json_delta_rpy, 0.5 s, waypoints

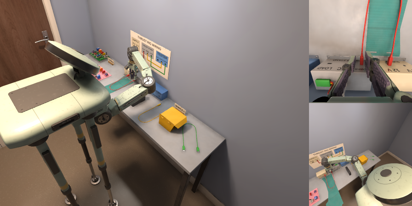R 701 281 75, 0 0 -100, -3 100 0, 25. Base. Camera -142 -830 1044, 53 52 -67, 74 -67 5

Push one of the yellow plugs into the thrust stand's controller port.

{"arm": {"position": {"x": -8.8, "y": -171.0, "z": 43.2}, "rotation": {"roll": 9.0, "pitch": -27.3, "yaw": -5.6}, "grip": 0.27}, "base": {"forward": 0.1, "left": 0.0, "turn_left": 0.0}}
